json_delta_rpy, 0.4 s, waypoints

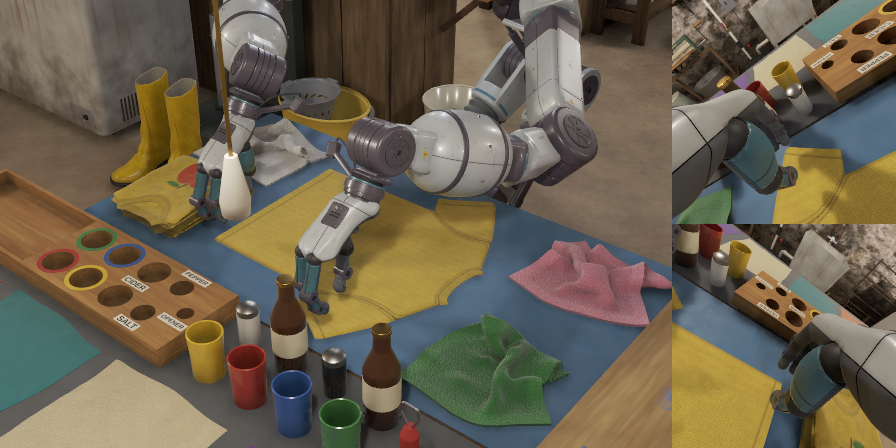R 929 223 871, 0 0 -100, 98 19 0, 37, tips 22 30 153, 30 86 154, 6 88 154. L 944 534 866, -1 0 -100, -98 -20 1, 36, tips 22 -29 153, 29 -85 154, 6 -86 154. Base. Camera 1669 1528 1805, -50 -67 -55, -79 61 -3

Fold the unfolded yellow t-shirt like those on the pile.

{"right": {"position": {"x": -0.4, "y": 0.1, "z": 0.2}, "rotation": {"roll": 0.0, "pitch": -0.2, "yaw": 0.0}, "grip": 0.25, "thumb": {"thumb_x": -0.1, "thumb_y": 1.2, "thumb_z": -0.2}, "index": {"index_x": -0.3, "index_y": -0.6, "index_z": -0.1}, "middle": {"middle_x": -1.0, "middle_y": -0.7, "middle_z": 0.0}}, "left": {"position": {"x": 0.2, "y": 0.0, "z": 0.0}, "rotation": {"roll": 0.1, "pitch": -0.7, "yaw": 0.0}, "thumb": {"thumb_x": 0.0, "thumb_y": -0.3, "thumb_z": 0.9}, "index": {"index_x": 0.2, "index_y": -0.3, "index_z": 0.7}, "middle": {"middle_x": -0.2, "middle_y": -0.1, "middle_z": 0.7}}}
